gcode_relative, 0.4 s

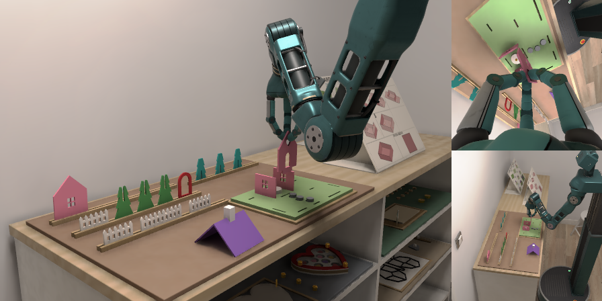R 386 -220 978, -5 0 -100, -39 92 2, 0, tips 0 -7 150, 10 6 152, -6 3 151. Base. Camera -107 744 1193, 56 -80 -23, -82 -57 -1

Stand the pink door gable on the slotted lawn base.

G91 G1 X-1.9 Y-1.2 Z-45.6 A0.0 B0.0 C0.0 S4.1
